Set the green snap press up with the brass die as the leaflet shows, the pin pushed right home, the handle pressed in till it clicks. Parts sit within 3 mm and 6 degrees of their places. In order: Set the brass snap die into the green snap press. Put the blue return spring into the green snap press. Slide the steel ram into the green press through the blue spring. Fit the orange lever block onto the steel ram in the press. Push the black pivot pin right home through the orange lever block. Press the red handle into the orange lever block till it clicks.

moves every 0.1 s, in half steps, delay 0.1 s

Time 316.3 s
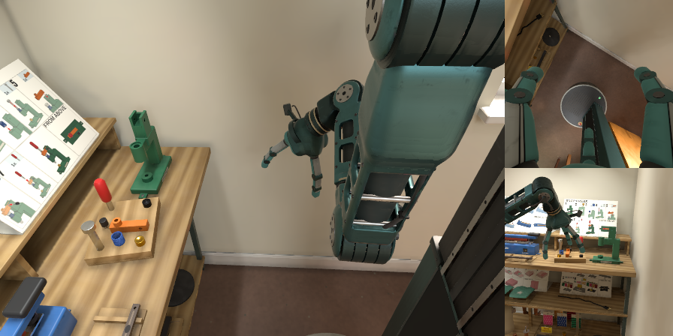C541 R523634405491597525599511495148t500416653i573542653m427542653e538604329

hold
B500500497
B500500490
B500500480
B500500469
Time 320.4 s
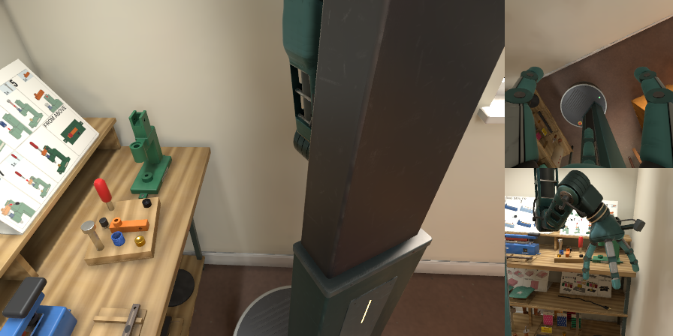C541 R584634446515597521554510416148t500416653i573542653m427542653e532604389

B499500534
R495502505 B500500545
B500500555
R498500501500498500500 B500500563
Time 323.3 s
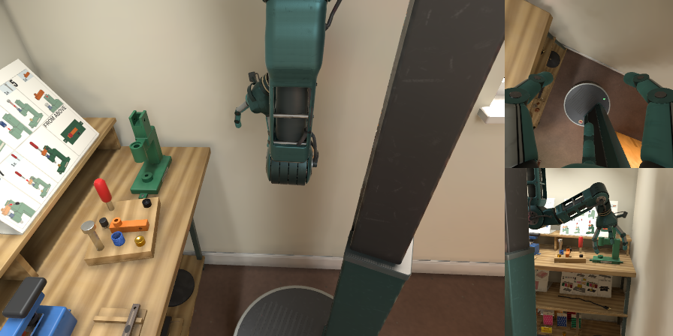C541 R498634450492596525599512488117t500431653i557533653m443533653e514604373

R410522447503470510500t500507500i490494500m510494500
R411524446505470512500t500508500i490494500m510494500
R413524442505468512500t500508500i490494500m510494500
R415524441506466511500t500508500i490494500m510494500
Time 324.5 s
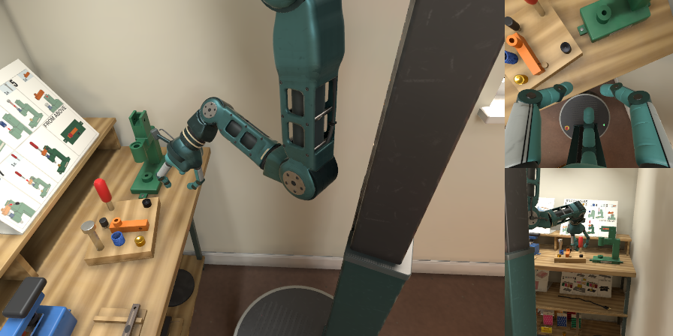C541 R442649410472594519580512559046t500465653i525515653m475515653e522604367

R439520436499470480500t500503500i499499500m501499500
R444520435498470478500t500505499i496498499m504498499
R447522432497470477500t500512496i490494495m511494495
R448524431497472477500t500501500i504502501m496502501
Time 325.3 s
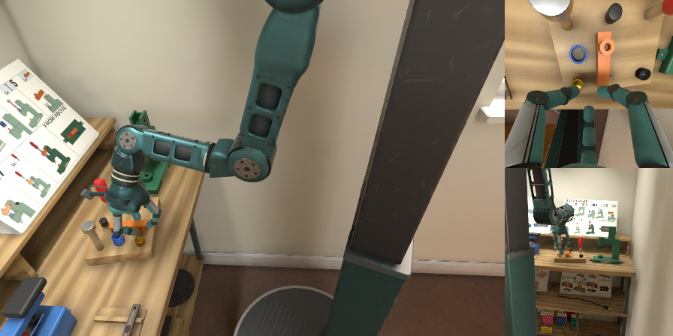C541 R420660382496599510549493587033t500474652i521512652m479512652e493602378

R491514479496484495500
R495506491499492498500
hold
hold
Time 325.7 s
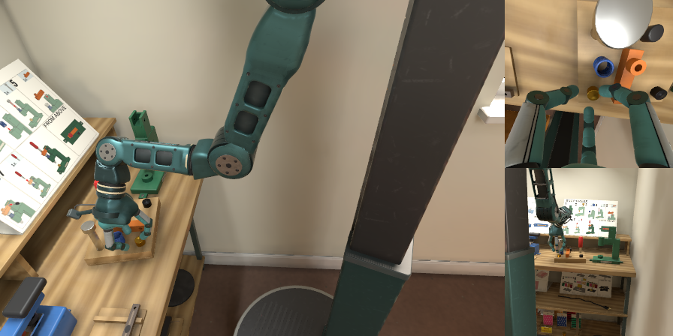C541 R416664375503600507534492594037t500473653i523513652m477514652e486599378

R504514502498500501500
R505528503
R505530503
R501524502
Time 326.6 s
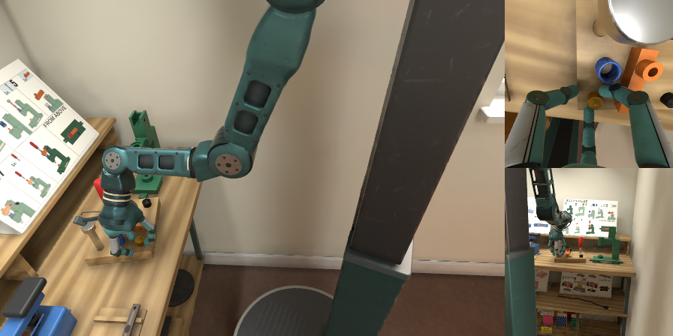C541 R417670375502600507534493594037t500473653i523513652m477514652e486599378

Rt500505500
Rt500505500i496498500m504498500
Rt500502499i498499499m502499499
Rt500505498i494496497m507496497
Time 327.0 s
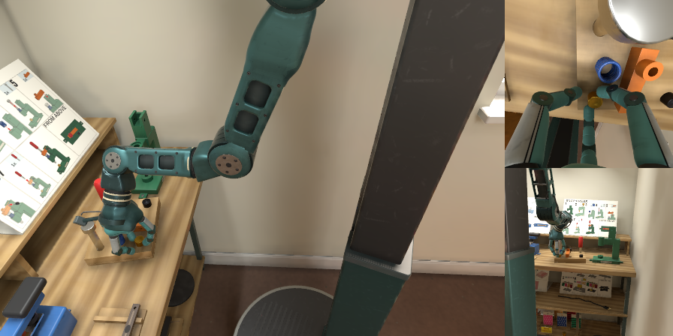C541 R417670375502600507534493594028t500479653i520511653m480512653e486599378

Rt500507497i489494495m511494495
Rt500509496i487493494m513492494
hold
hold
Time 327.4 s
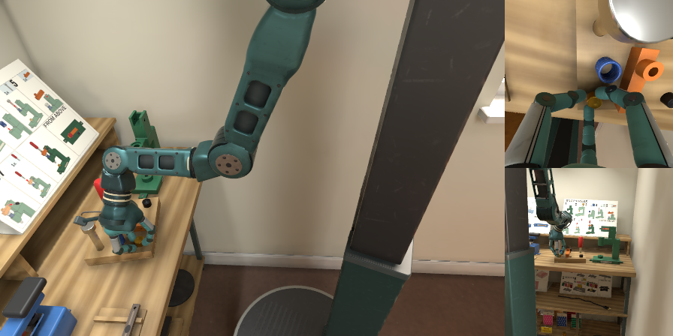C541 R417670375502600507534493594020t500487649i518510651m481511652e486599378

R501472502501496502500
R502448506503492503500t500499500
R509444521504484507500
R518454537505476512500
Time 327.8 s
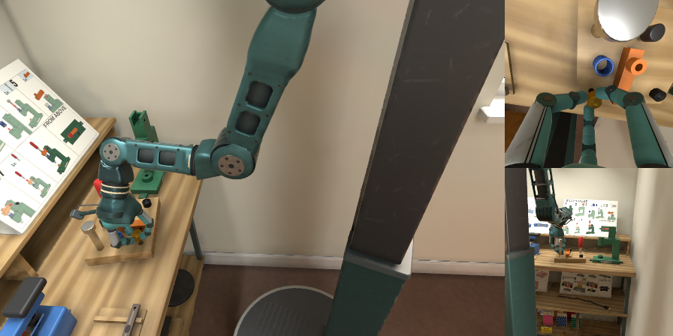C541 R417663376500600508530493595019t500489648i518510651m481511652e487600378

R520466546506472516500
R518480550508472516500t500501500
R515490553508470516500
R512496552510470515500
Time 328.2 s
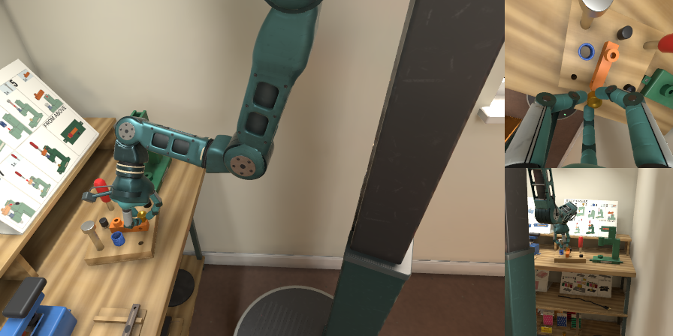C541 R421656386485598511510490599019t500489648i518510651m481511652e494602379

R508500550511472514500
R507504549513472513500
R505506550515472511500
R504508551518472509500
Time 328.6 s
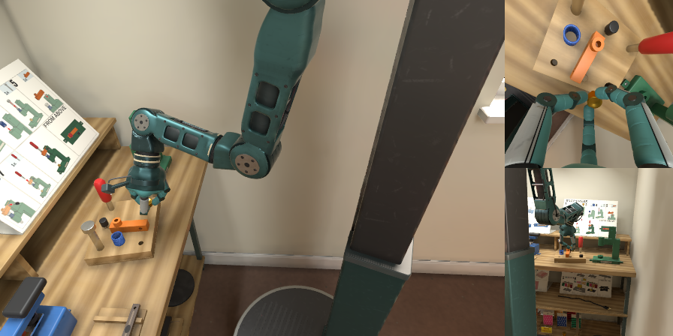C541 R422657398472595514490482598019t500489648i518510651m481511652e497602380

R502510553521472506500
R499510552521472503500
R495512553521472501500
R493514555523474499500
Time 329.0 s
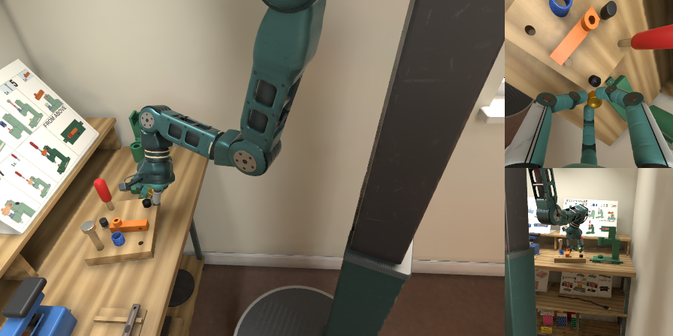C541 R422659409464591521471468590019t500489648i518510651m481511652e497602382

R490516557525474495500
R487520557525476492500
R483522558525476492500
R480526561523476494500
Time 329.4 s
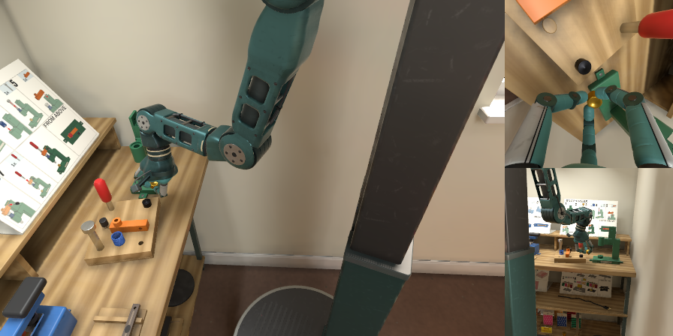C541 R420663422462588530453454575019t500489648i518510651m481511652e492600386

R478526555522478495500
R480526542519482495500
R488516526513488497500
R493506511
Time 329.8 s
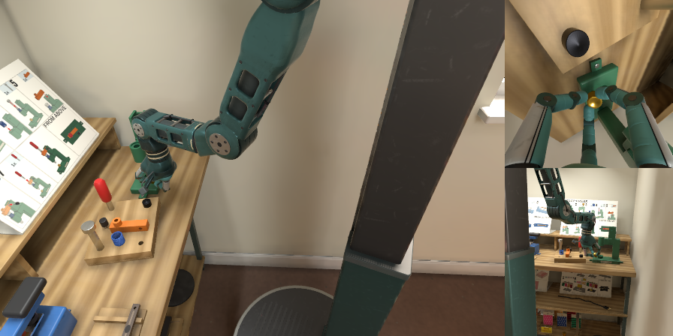C541 R415669433461584537440446559019t500489648i518510651m481511652e484597390

R498502504502498499500
hold
hold
hold
R494498505
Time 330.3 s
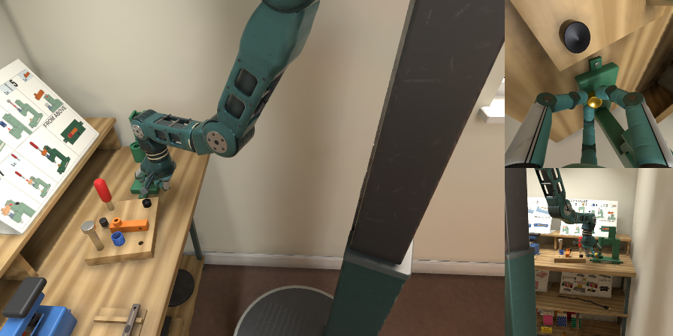C541 R415669434461584537439446558019t500489648i518510651m481511652e483596391

R488498510
R485496513
R487496513
R486494514
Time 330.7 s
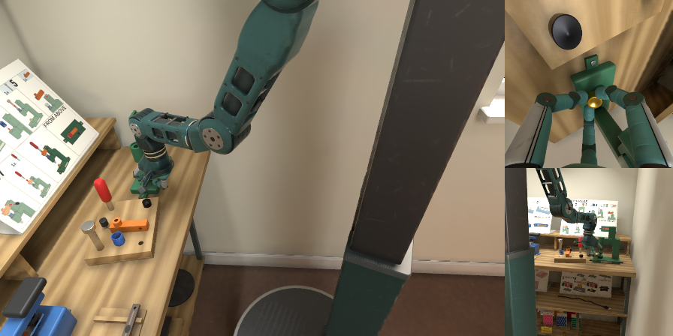C541 R413669436461584537439446558018t500489648i518510651m481511652e480595393

R486494511
R489486509
R492480506
R483484514501500502500
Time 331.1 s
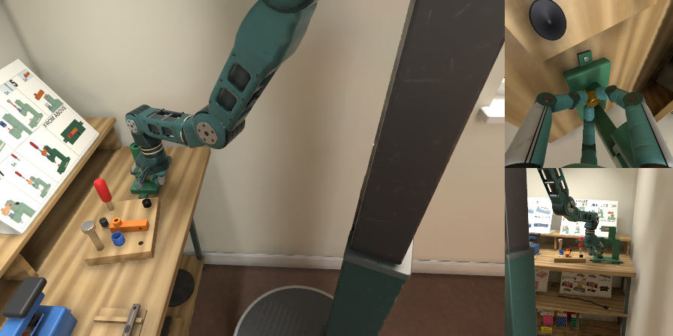C541 R411667438461584537439446558018t500489648i517510651m481511652e478593395

R475494520
R484500516
hold
R502498499
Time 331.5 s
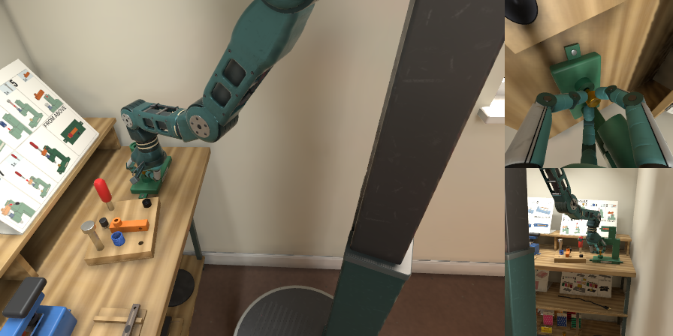C541 R407665442460584537439446558018t500489648i517510651m481511652e474590398

hold
hold
hold
R497502500
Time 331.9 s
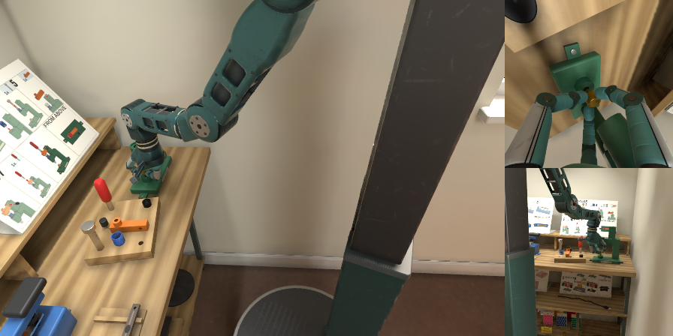C541 R407665442460584537439446558018t500489648i517510651m481511652e474591397

R498506501
R500508500
R502510499
R500510500
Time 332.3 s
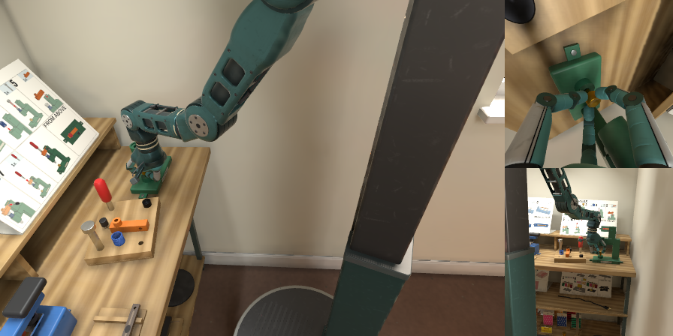C541 R407666442461584537439446558018t500489648i517510651m481511652e473590398

R500510500
R500510500
hold
R500502500
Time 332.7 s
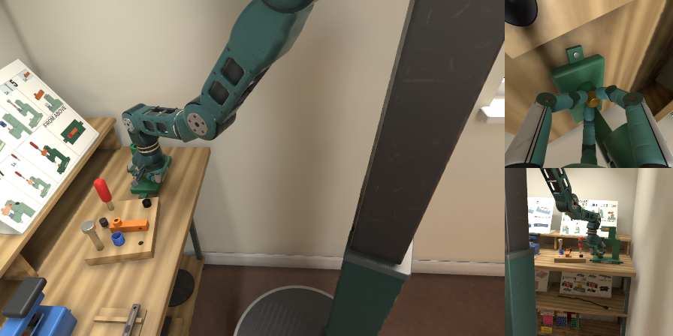C541 R407668442460584537439446558019t500489648i517510651m481511652e473590398

hold
Rt500499501
Ri491495496m510495496
Rt500499500i497498499m503498499
Ri501500500m499500500
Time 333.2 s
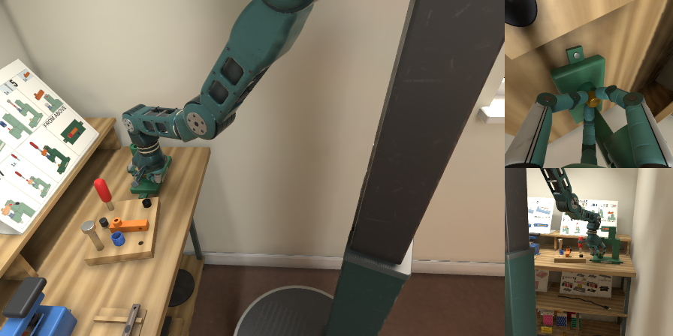C541 R407669442460584537439446558018t500490648i517510651m481511652e473590398

Rt500498500i501501500
Rt500497501i501501500m499501500
Rt500496501i502501500m498501500
Rt500494501i503502499m497502499
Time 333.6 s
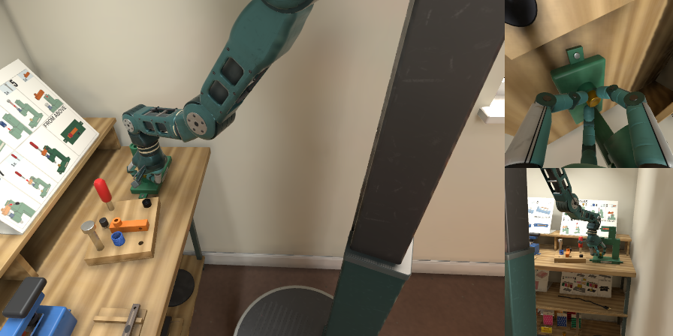C541 R407669442460584537439446558021t500489647i519511652m480512652e473590398

Rt500494501
Rt500494502i501500500m499500500
Rt500494502
hold
R502500499
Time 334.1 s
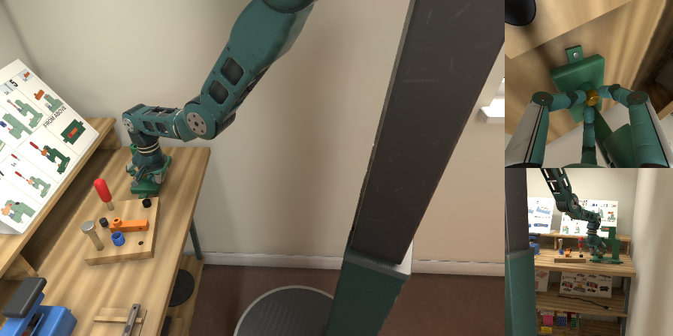C541 R407669442460584537439445557027t500486647i522513651m477513652e473589398

R502496499t500494503
Rt500495502i501501500
Rt500495503i502501501m499500500
Rt500496502
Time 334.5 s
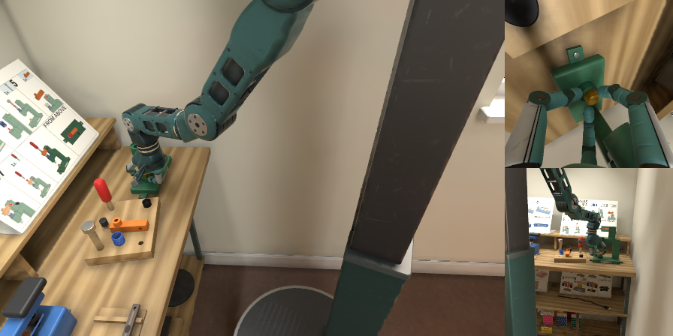C541 R407668441461584537439446558032t500479650i521512652m477513652e473590398

Rt500497502
R500498500t500498501
R500490500
R503482495498502501500t500499500
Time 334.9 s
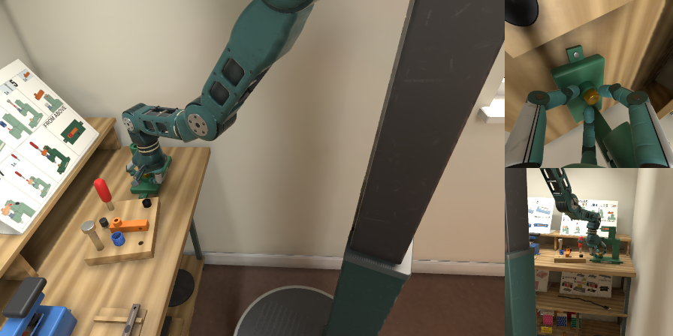C541 R407668441460584537439446558036t500474652i523513653m477513652e473590398

R511476475491510502500t500499500
R519478453484516503500
R516478438478518505500
R510478430477520506500
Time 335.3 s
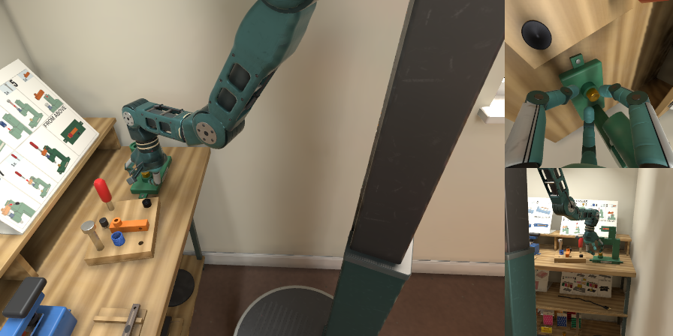C541 R410663434462586533445450567037t500473652i523513653m477513652e477593395

R503478428475522505500
R498482429474524503500
R495486431476524502500
R494488430477526503500
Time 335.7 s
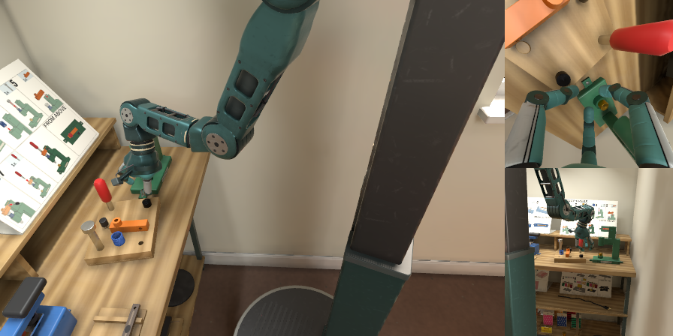C541 R410659418464590524460462583037t500473652i523513653m477513652e482597390

R494490427480528501500
R492492421480528498500
R488494416483530498500
R484498415486532496500
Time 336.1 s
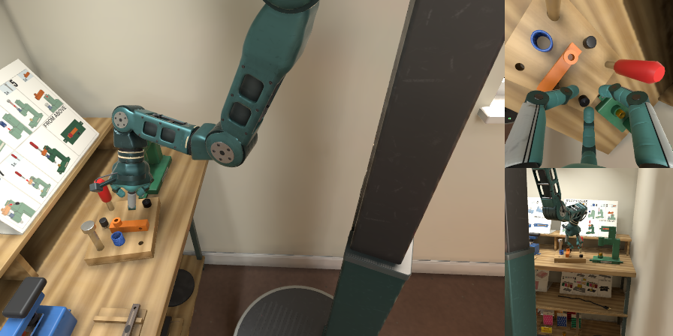C541 R409657404468593518476474594037t500473652i523513653m477513652e484598385

R483502410488530495500
R481506412489530496500
R485512432490524498500
R491516458493518498500
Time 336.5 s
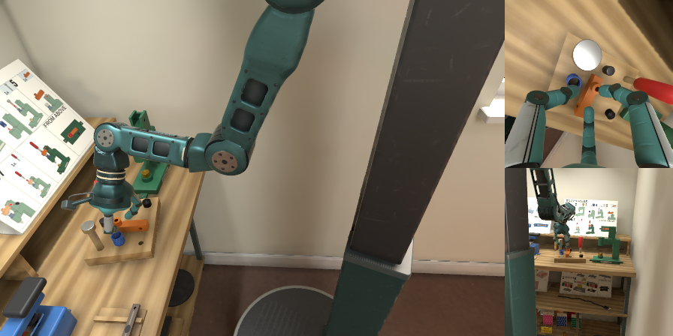C541 R405657385475595516498483598037t500473652i523513653m477513652e484599379

R496512480494510499500
R498506491497504500500
hold
hold
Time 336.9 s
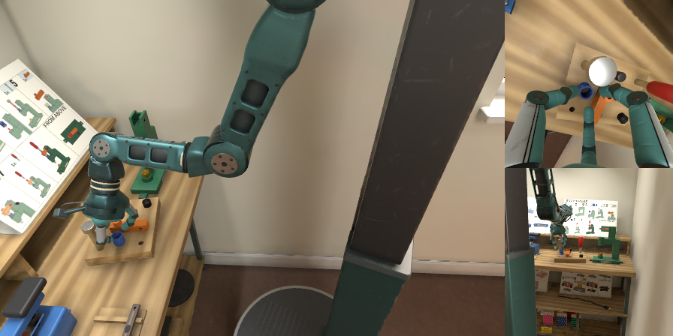C541 R404660378477596515507486599037t500473652i523513653m477513652e484599378

hold
R500520503
R500540503
R498542501
R498532501
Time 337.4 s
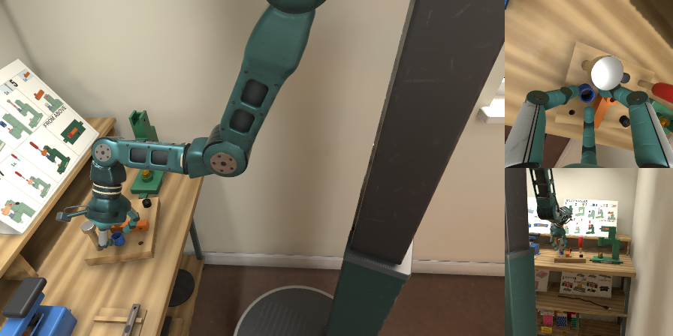C541 R404663378477596515507486599037t500473652i523513653m477513652e483598378

R500518500
hold
hold
Rt500503500i497499500m502499500
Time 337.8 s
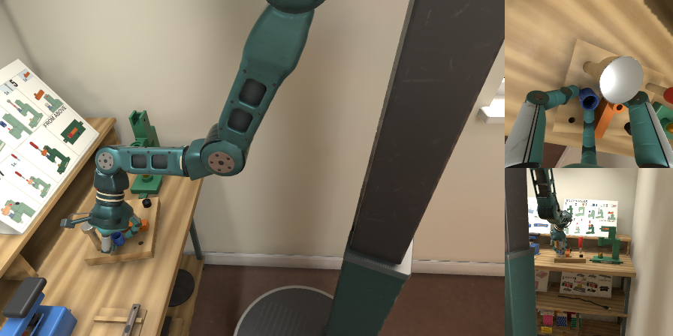C541 R404669379477596515507486599037t500473652i523513653m477513652e482598378

Rt500505500i496497500m504498500
Rt500505500
Rt500505500i495497500m504498500
Rt500505500i495497500m504498500
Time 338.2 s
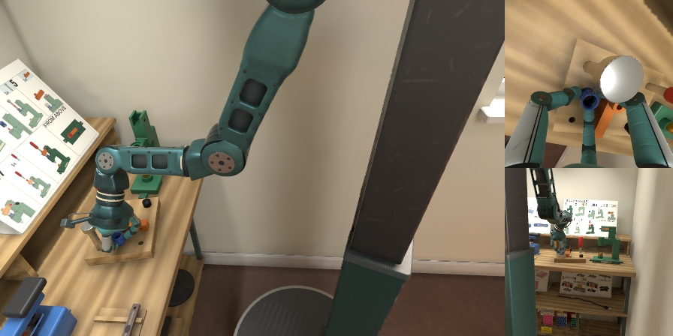C541 R404669379477596515507486599029t500478652i520511653m480512652e482598378

Rt500501500i499499500m501500500
Rt500505497i493496496m507496496
Rt500510495i487492492m513493493
Rt500513493i483490490m516491491
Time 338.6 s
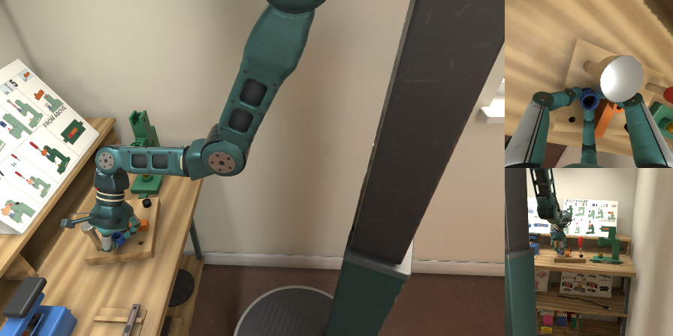C541 R404669379477596515507486599025t500479652i518510652m481511652e482598378

Rt500512494i485491492
hold
hold
R501468507500502503500
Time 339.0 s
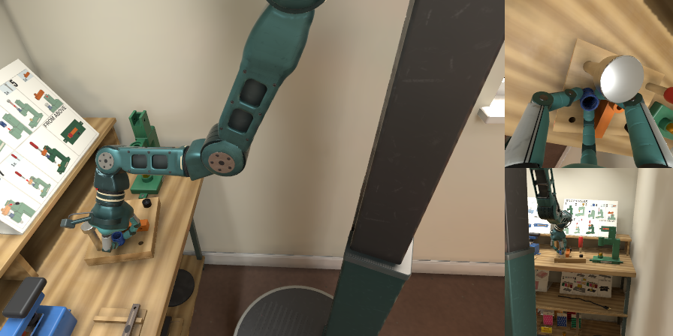C541 R404669379477596515507486599024t500480651i517510652m482511651e482598378

R503434516498504504500
R509422536495504509500
R511424558493504514500
R514432577492506519500
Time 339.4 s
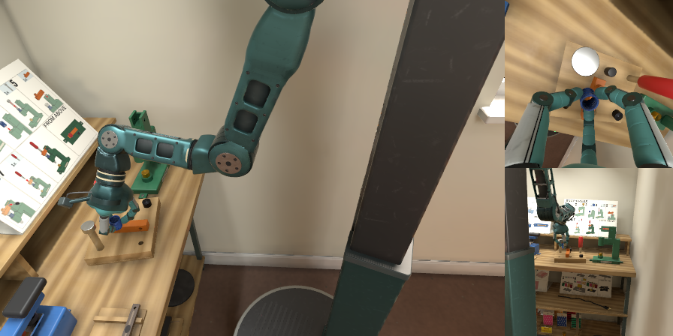C541 R405655384472595513510489599024t500480651i517510652m482511651e486600379

R512442586491508520500
R510452590490508519500
R506458596491508515500
R502462597494510505500
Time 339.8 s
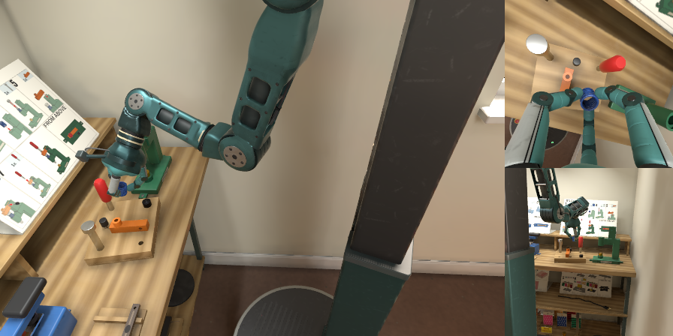C541 R407643403459591508516499599024t500480651i517510652m482511651e491601384

R499466597498510494500
R496470596502512483500
R493472599504514476500
R488476598506514472500
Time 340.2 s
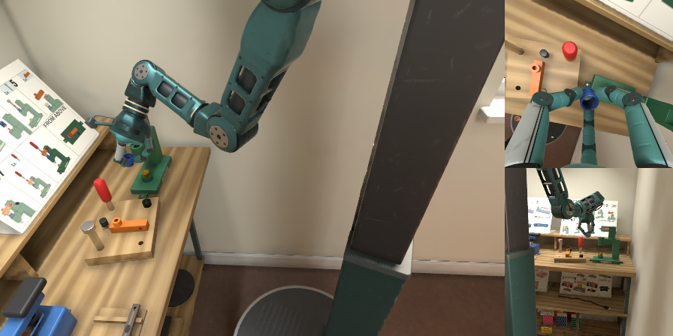C541 R407636422463593509523500597024t500480651i517510652m482511651e484596395

R487482594506512472500
R489492569505508478500
R493502542504506486500
R498504520503504495500
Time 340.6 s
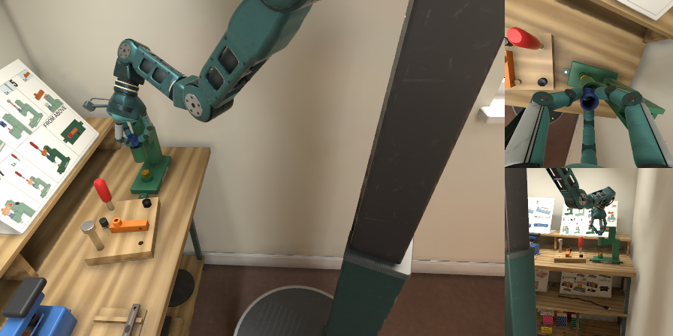C541 R405633442484598515531491595024t500480651i517510652m482511651e471585408

R501502507502502499500
hold
hold
R497504500502500499500
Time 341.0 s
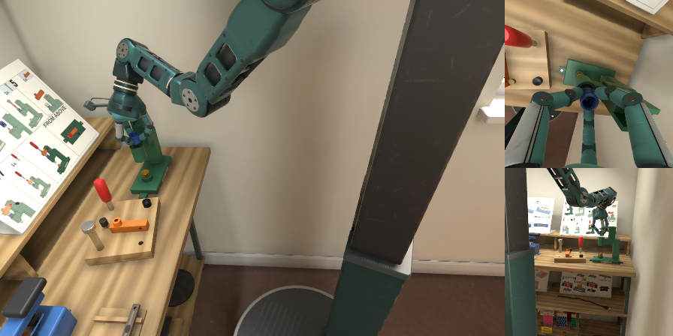C541 R405634444486598516532490594024t500480651i517510652m482511651e470583410

R497508500500500497500
R499508498
R499508498
R499510498m515490492
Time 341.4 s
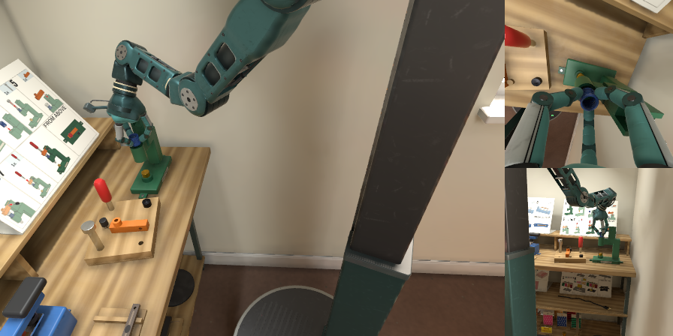C541 R405635444487598516532489594024t500480651i517510652m482511651e469582410

R500508500m515490492
R500506500m515490492
R500506500m514490492
Rm514490492
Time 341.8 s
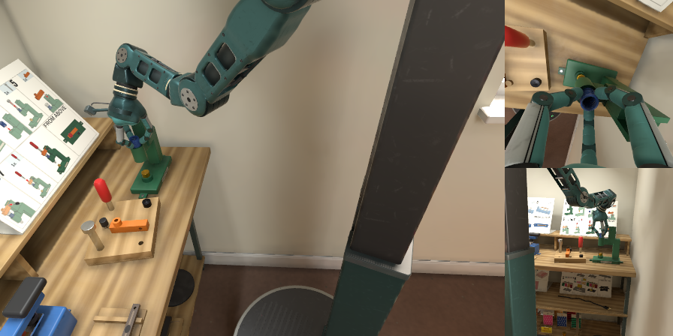C541 R405637444487598516532489594024t500480651i517510652m482511651e469582410

Rm514490492
Rm514490492
Rm514490492
Rt500509497i489494495m511492495
Rt500503499i496498499m504497499
Rt500499500i501500500m499500500
Rt500499500
R500504500t500498500i501501500m498501500
Rt500498500i502501500m498501500
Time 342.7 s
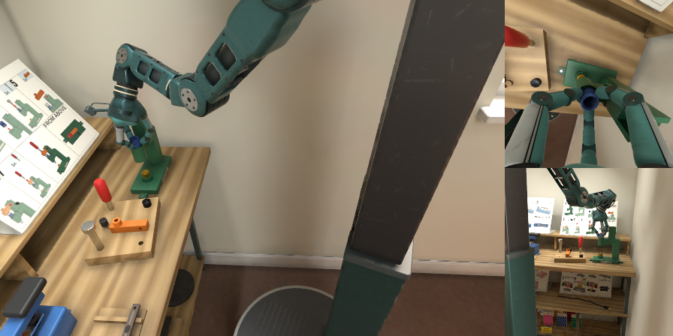C541 R405637444487598516532489594027t500479652i519511652m480511652e469582410

Rt500497500i503501500m497502500
hold
Rm496502500
Rt500498500i502501500m499501500
